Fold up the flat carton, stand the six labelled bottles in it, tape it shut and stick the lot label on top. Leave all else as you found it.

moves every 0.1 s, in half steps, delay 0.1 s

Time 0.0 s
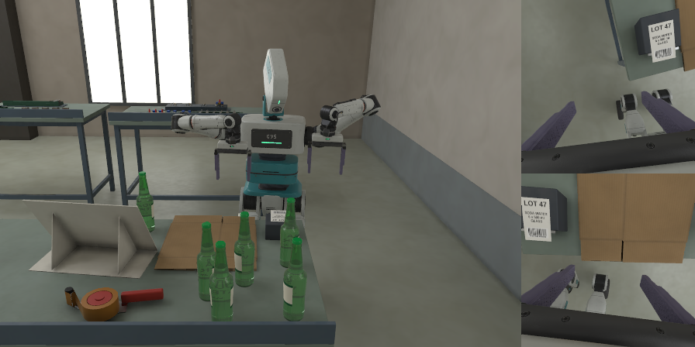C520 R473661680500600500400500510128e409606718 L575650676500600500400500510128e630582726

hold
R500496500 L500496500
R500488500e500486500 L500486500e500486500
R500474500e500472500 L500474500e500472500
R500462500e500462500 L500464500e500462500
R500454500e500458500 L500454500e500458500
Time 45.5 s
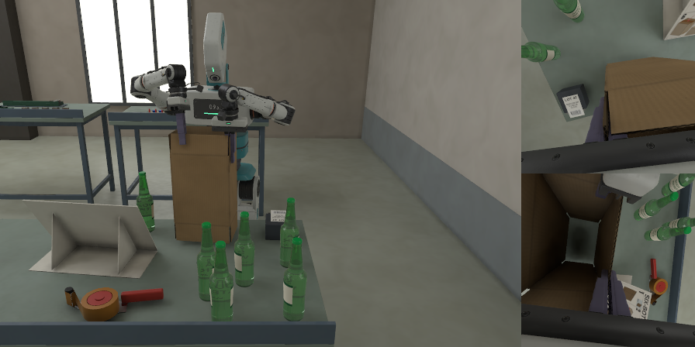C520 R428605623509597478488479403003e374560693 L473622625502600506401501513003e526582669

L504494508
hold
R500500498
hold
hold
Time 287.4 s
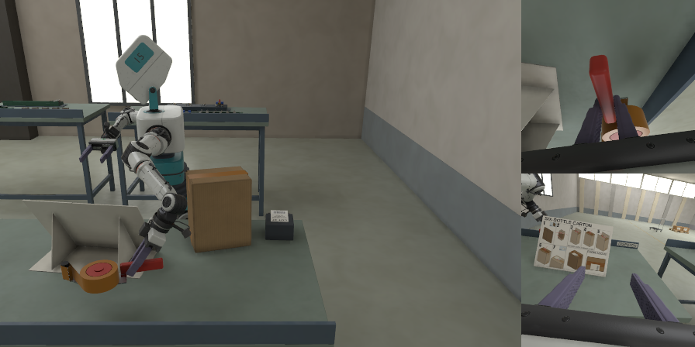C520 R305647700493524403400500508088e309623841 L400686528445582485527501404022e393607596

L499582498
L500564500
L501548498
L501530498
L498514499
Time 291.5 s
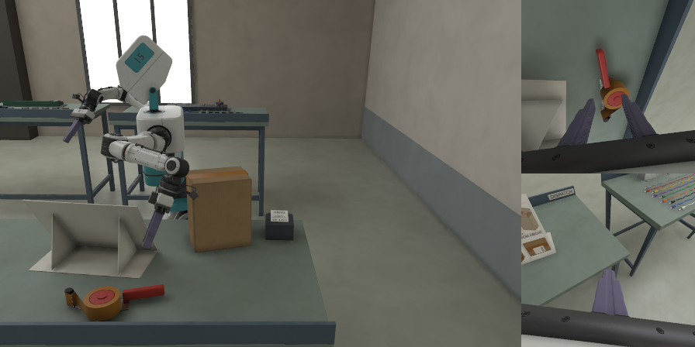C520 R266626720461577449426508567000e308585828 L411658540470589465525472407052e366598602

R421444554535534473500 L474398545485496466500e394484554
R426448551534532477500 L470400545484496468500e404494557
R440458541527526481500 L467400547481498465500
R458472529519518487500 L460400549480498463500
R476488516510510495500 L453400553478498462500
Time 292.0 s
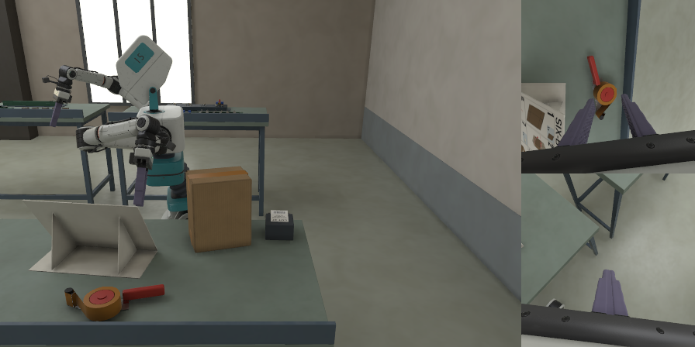C520 R250614732471593478445502584000e306575810 L403632551497586449516450415052e344597615

L449404554473500463500
R498500501 L442408556470500462500
L433412555466502461500
L425420557461504461500
L420426558459506463500e467612588
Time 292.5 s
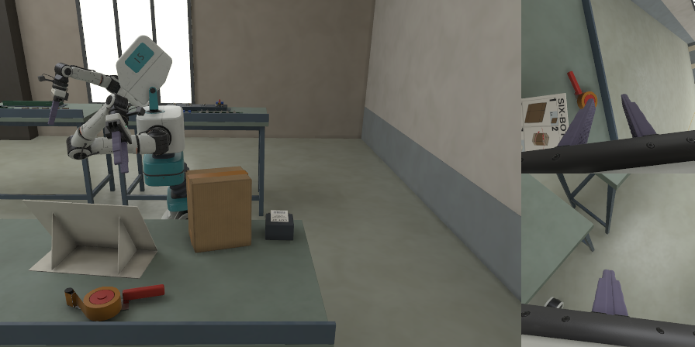C520 R248613733471594482448500585000e306573806 L387606566524562426493425434052e323612638

L412436557456508464500
L403446559454512465500
L395456558453516469500
L391466557454520474500
L385478556454524478500e568628553
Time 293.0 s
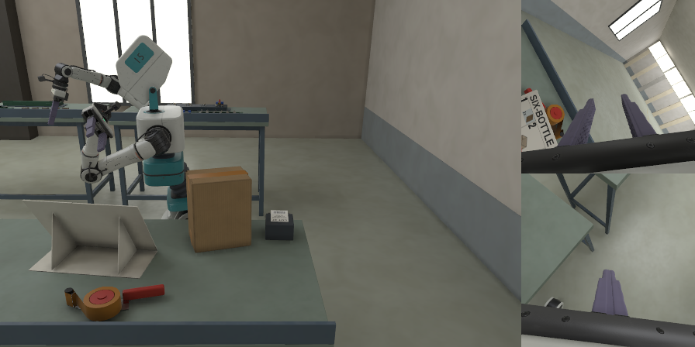C520 R248613733471594482448500585000e305573806 L357590584524511404459411479052e324653666

L380488554460528482500e576614539
L376500551467534486500e576592533
L373508548472540490500e571572527
L372518545481546494500e560554524
L375524540490550497500e547536518
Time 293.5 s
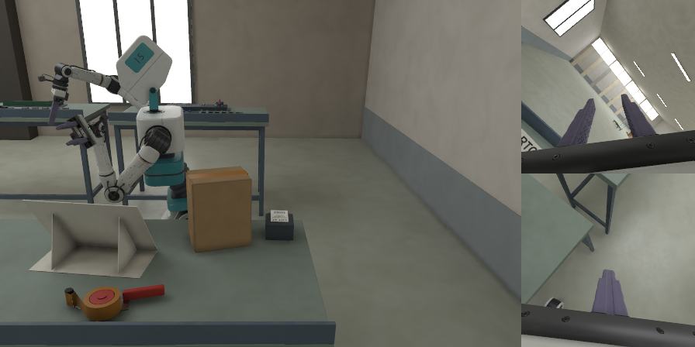C520 R248613733471594482448500585000e305573806 L327590597495482402449416518052e340674674

L399520532496542499500e532522512
L429516523500532500500e519512506
L461510511500518500500e508508502
hold
hold
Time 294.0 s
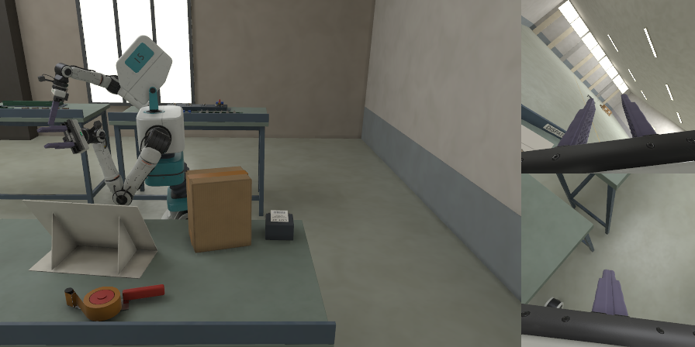C520 R248613733471594482448500585000e305574806 L307594604467479408457417534052e348680677

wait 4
L501500498
hold
hold
hold
B500500502
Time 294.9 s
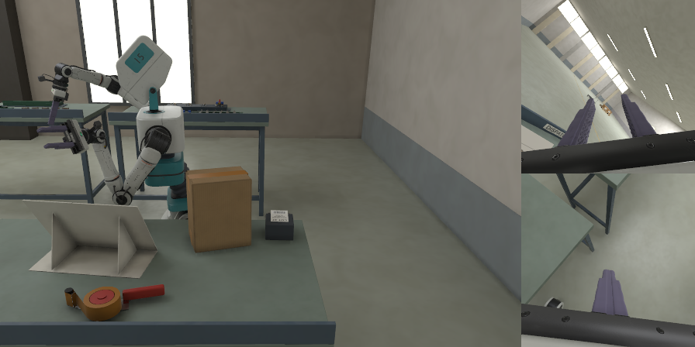C520 R248613733471594482448500585000e306574806 L307594604467479408457417534052e348680676

B499500506
B497500512
B496500519
L502500501 B495500525
R501500498 L503500499 B494500530
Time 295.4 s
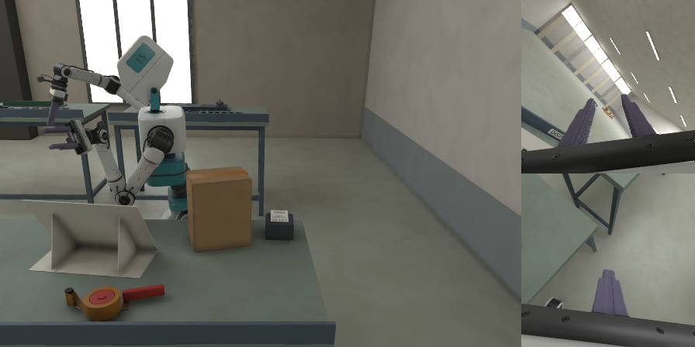C520 R250613725472594480443500582000e303574801 L316594600472479406455417532052e353680674

R501500498 B493500536
B492499542
B490499547
R500500500 B489500552
L503500499 B489500557
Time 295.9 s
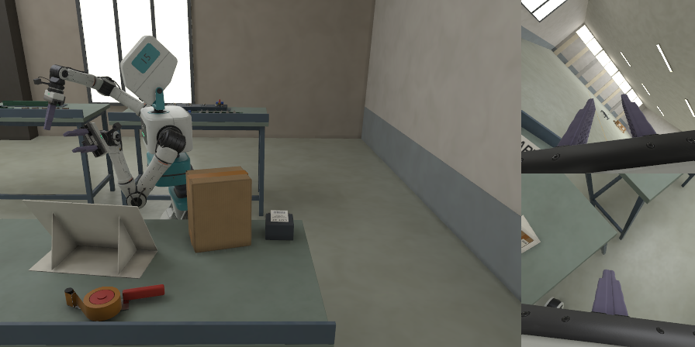C520 R257613706475594476432500573000e299574790 L341594591486479403451417525052e364680671

B488499561
B487499565
R500500500 B486499569
B486499572
R501500498 B485499575
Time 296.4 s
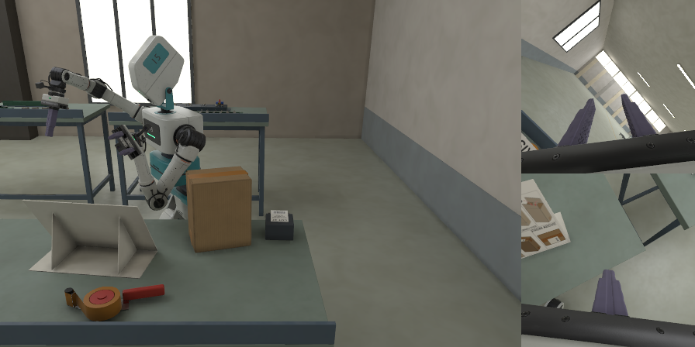C520 R275613675482594471416500554000e295574768 L385594585510479403446417512052e387680668

L501500501 B485499578
B484499580
B484499581
B484499582
B483498584
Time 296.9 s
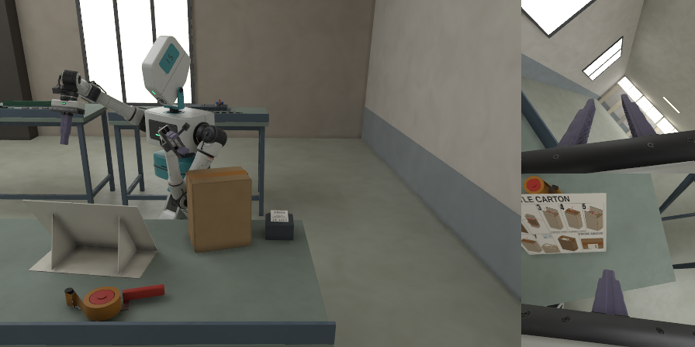C520 R311613642492594467403500523000e300574734 L444594594542479412445417494052e421680674

B483498584
B483499584
B484499583
B484499582
R500500500 B484499580
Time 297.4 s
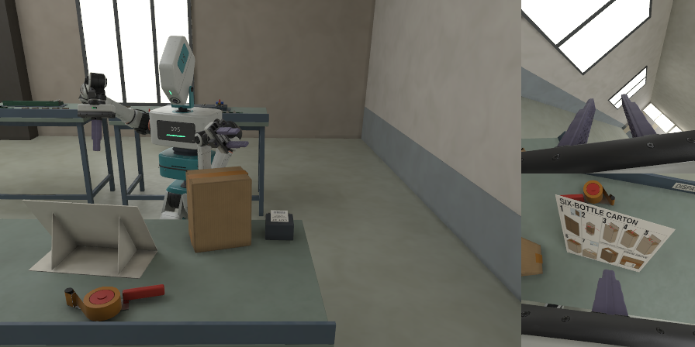C520 R353613624503594466400500490000e313574708 L495594621568479430450417476052e448680689

B484499578
B485499576
B486499573
B486499570
B487499567
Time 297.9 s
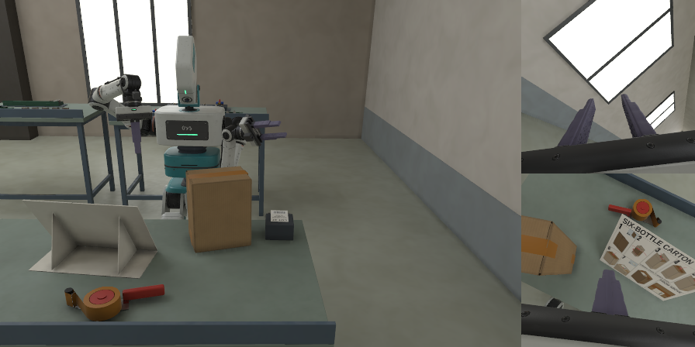C520 R390613620512594468406500465000e328574692 L528594654584479450458417464052e463680706

B487499563
R498500500 B488499558
L498500500 B489499553
B491500549
L499500497 B492500544
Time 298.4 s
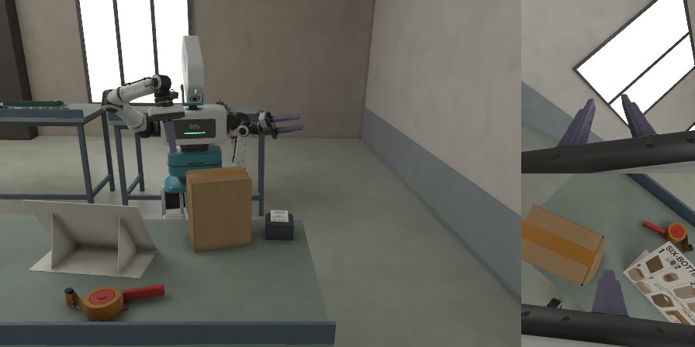C520 R424613625520594472418500443000e349574679 L550594692594479472468417455052e475680728

R500500500 B493500538
B493500532
B494500526
B496500521
R498500499 L499500497 B497500515
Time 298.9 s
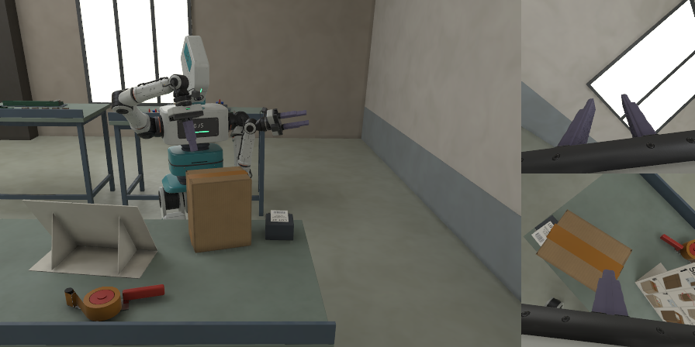C520 R440613631523594474425500434000e359574675 L557594711596479483474417452052e479680739

B498500509
R498500499
hold
hold
hold
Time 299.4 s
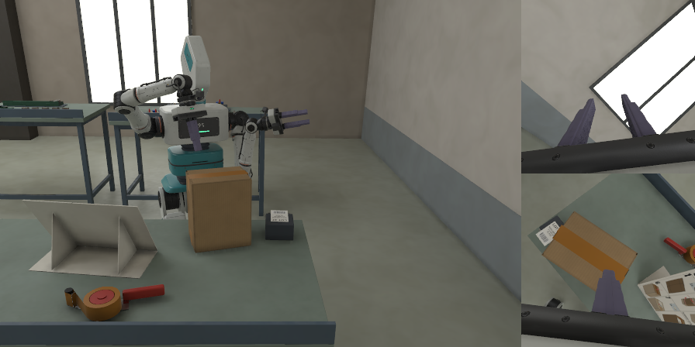C520 R442613631523594475426500433000e360574674 L558594713597479485474417451052e479680740

hold
L502518483498510499482
L506540463496522498500
L512562441495534497500
L514580424495544497500
L504596423496550503500e515542616
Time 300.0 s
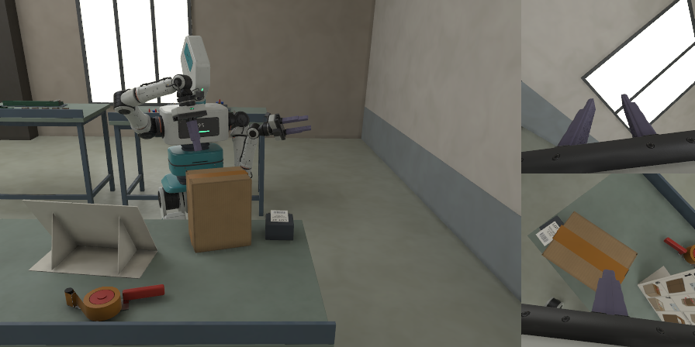C520 R442613632523594475426500433000e360574674 L559602706593478471466416458052e479686750

L485606434498552512500e517532619
L469612446501550521500e515520618
L458614456505548525500e517508615
L450616463506548528500e523498613
L445616467507546531500e532490611
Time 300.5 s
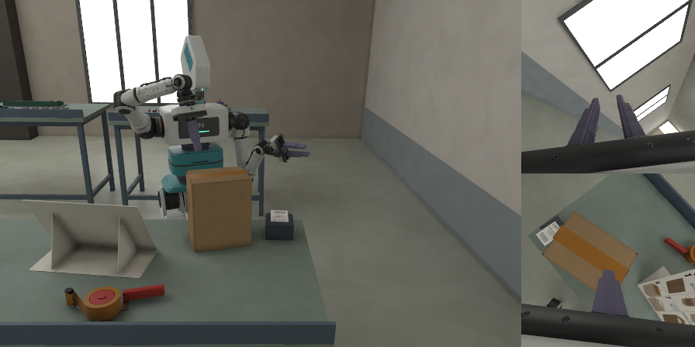C520 R442613632523594475426500432000e360574674 L554631689572488432462410476034e482693782

L442614472508546533500
L439614475507546535500
L435614478507546535500
L435612478508546533500
L438612477509546531500e614426563
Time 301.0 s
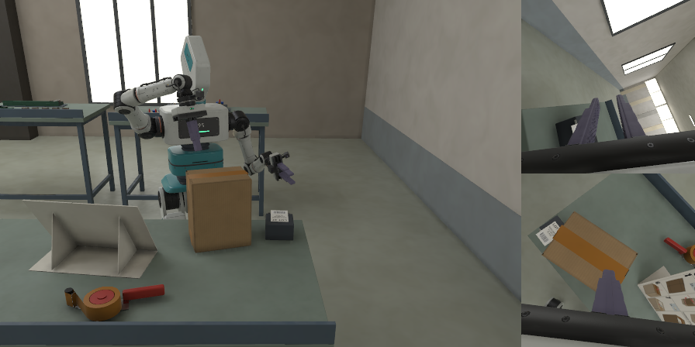C520 R442613632523594475426500433000e360574674 L538663682537510408483403483034e494687810

L445608476509544530500
L459588479507536522500
L477560484504524513500
L490530493503514508500
hold
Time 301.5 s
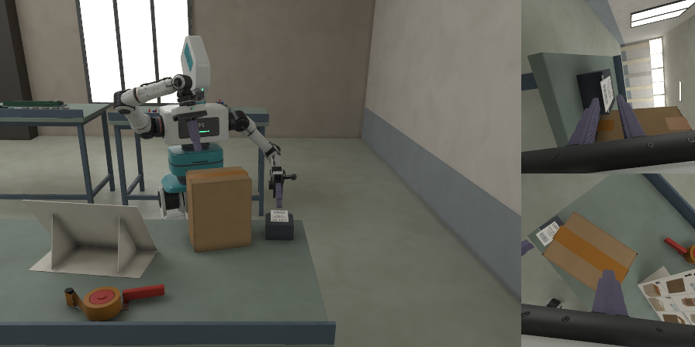C520 R442613631523594475426500433000e360574674 L525689676499520402499402480034e525666816

L498500499
hold
hold
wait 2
L498500499
hold
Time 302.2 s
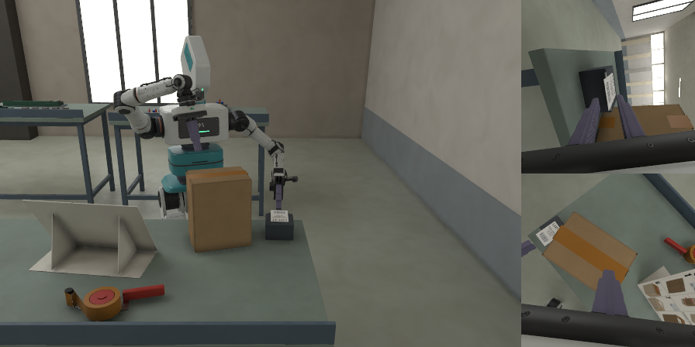C520 R442613632523594475426500433000e360574674 L525689676497521402500402479034e525665816

hold
hold
L501500489
L500504478
L500508466500498500500
L500510457
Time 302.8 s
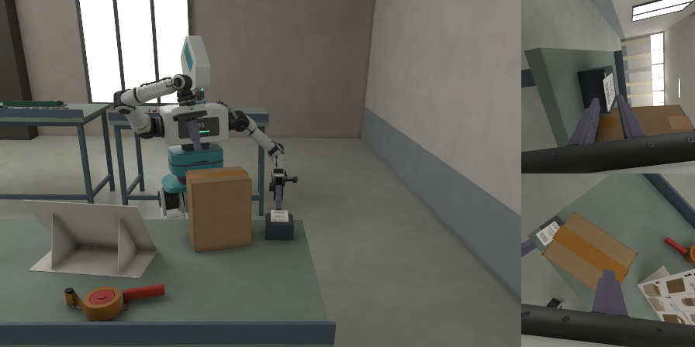C520 R442613632523594475426500433000e360574674 L524689673497520402500402480034e525667814

L497508458
L499506468
L499504479
L499502488
hold
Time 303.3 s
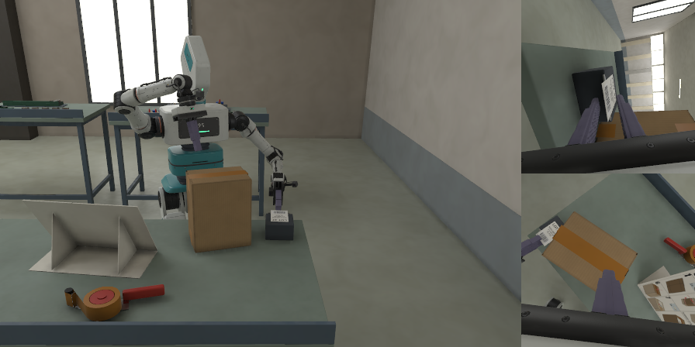C520 R442613632523594475426500433000e360574674 L524691664498520402500402480034e523673805

L501500498
hold
hold
L500500500500500500466
hold
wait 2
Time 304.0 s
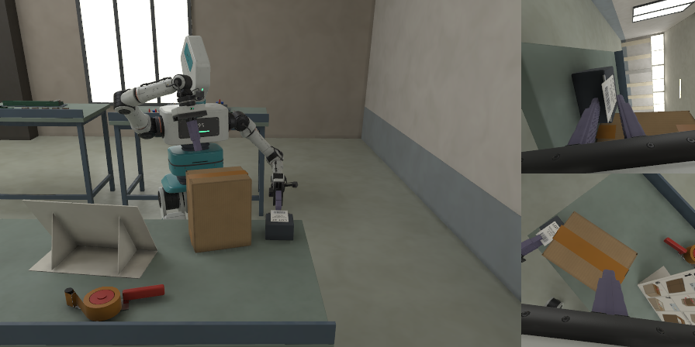C520 R442613632523594475426500433000e360574674 L524692663498521402500402479022e523673804

hold
hold
hold
L499504502
L499502502
L499498502
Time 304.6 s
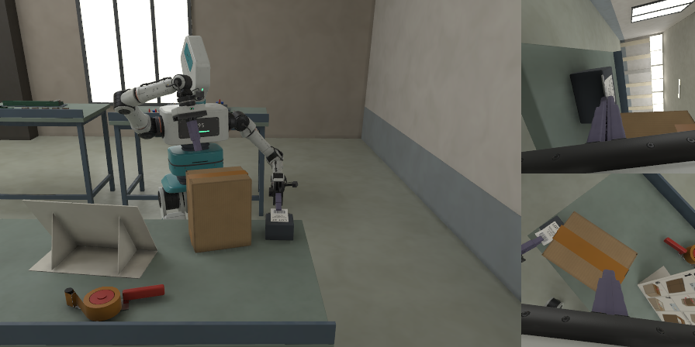C520 R442613632523594475426500433000e360574674 L524691663498520402500402480000e523673804

L501494503
L499488506
L500484513
L501474523
L502466535
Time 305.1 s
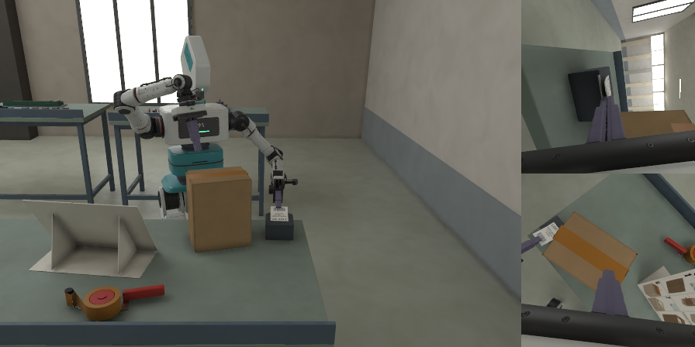C520 R442613632523594475426500433000e360574674 L524688665498521402500402479000e523672805

L499462540
L499458538
L497442528500502500500
L493420514503504499500
L488404492504506500500e543464482
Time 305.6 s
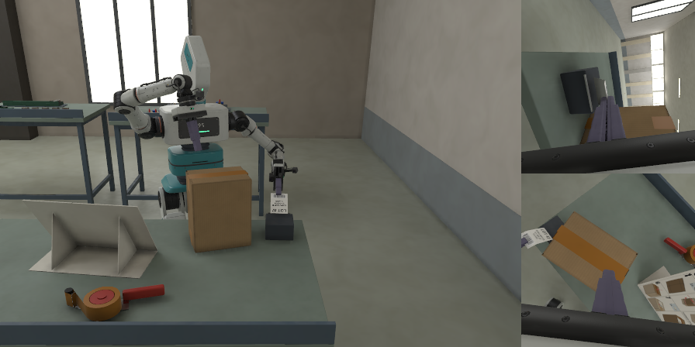C520 R442613632523594475426500433000e360574674 L524674674497521402500402479000e525666815

L488394471502508501500
L486388461499512502500
L484388462499514502500
L483388464496516503500
L483388464492522503500
